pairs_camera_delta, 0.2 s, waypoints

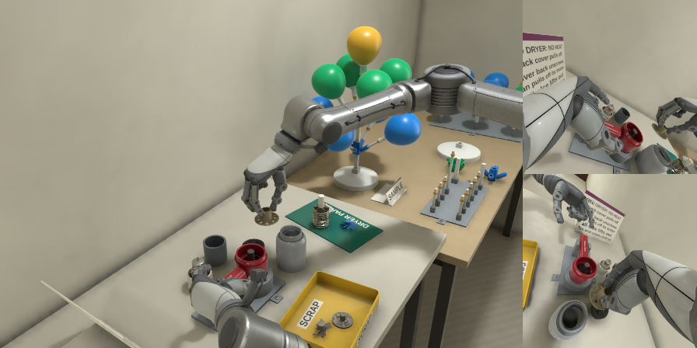R 12 79 1082, 4 88 46, -92 21 -34, 16, tips 16 34 134, 26 66 135, 6 66 135, -11 46 61. L -63 192 898, 28 -12 95, 96 10 -27, 54, tips 11 -3 134, 16 -99 135, 7 -47 80, -11 -44 71. Base. Camera 735, -4 -89 -46

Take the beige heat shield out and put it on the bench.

R: position x=+31 y=-12 z=+84 rotation rx=+0.2 ry=+0.3 rz=-0.3 grip=-14 thumb thumb_x=+0 thumb_y=+13 thumb_z=-4 index index_x=-1 index_y=-7 index_z=-2 middle middle_x=+0 middle_y=-6 middle_z=-3 ring ring_x=+0 ring_y=+0 ring_z=+0 | L: position x=-1 y=+1 z=-1 grip=+1 thumb thumb_x=+0 thumb_y=+0 thumb_z=+0 index index_x=-1 index_y=+0 index_z=+0 middle middle_x=+0 middle_y=+0 middle_z=+0 ring ring_x=+0 ring_y=+0 ring_z=+0 | base forward=+0 left=+0 turn_left=+0.0
